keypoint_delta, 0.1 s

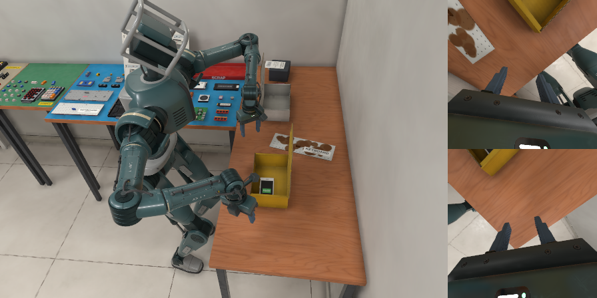R -7 956 646, 16 98 8, 83 -9 -56, 50. L 38 971 1096, -2 100 1, -93 -1 -38, 61. Base. Camera 1099, -6 70 71, 100 8 0

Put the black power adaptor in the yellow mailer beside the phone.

R500500500 L490499550502499493494499511 B500500500
